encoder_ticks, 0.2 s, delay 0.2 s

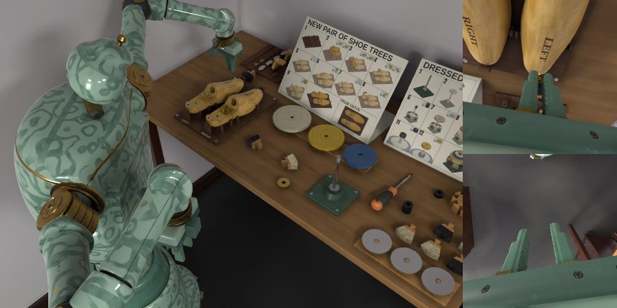R joints 127 64 -88 134 -106 126 -139, 325 -249 1118, 0 -1 -100, 21 98 -1, 30. L joints 49 113 -61 97 123 -76 63, 299 651 969, 8 10 -99, -80 60 0, 8. Torso joints 302. Base. Camera 557 -800 1982, -14 69 -71, 99 14 -6
3492,2772,1048,3569,842,3481,466,30,2603,3332,1357,3152,3443,1178,2761,8,302,0,0,2048

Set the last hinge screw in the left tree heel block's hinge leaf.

3492,2772,1048,3569,842,3481,466,30,2632,3495,1301,3411,3429,1249,2837,0,302,0,0,2048
